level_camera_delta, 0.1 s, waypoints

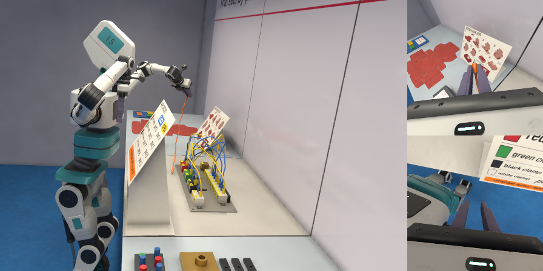R -349 395 1642, -5 100 -1, 23 0 -97, 32. L -54 347 2299, 39 57 73, 88 0 -47, 12. Base. Camera 752, 3 25 97, 99 -11 0

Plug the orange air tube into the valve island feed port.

R500500500500500500500 L507479516504504498488
